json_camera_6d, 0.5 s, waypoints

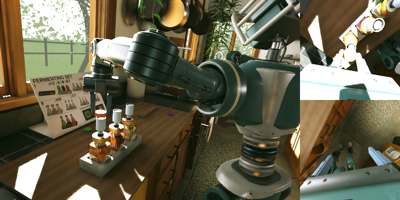R 431 -36 1078, -11 95 28, 90 -3 44, 110. L -170 38 650, -10 95 29, 98 5 17, 39. Base. Camera 476, 11 -95 -28
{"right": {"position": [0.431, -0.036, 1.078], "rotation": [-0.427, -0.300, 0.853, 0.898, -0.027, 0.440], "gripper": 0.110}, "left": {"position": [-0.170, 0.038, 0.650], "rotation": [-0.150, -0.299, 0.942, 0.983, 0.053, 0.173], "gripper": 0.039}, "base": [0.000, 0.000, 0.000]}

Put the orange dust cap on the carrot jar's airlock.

{"right": {"position": [0.431, -0.036, 1.078], "rotation": [-0.427, -0.299, 0.853, 0.898, -0.027, 0.440], "gripper": 0.110}, "left": {"position": [-0.171, 0.039, 0.658], "rotation": [-0.150, -0.299, 0.942, 0.983, 0.053, 0.173], "gripper": 0.030}, "base": [0.000, 0.000, 0.000]}
